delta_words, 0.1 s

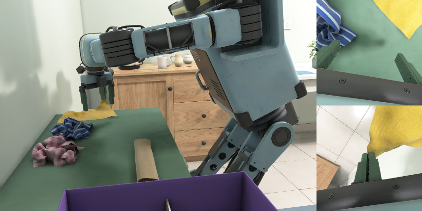R -288 337 1335, 1 100 0, -54 0 -84, 2. L -244 289 1032, 0 100 0, 72 0 70, 110. Base. Camera 1153, -1 28 96, 100 4 0

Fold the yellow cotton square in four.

R right 0 tipaway 0 open 1 L right 0 B500500500
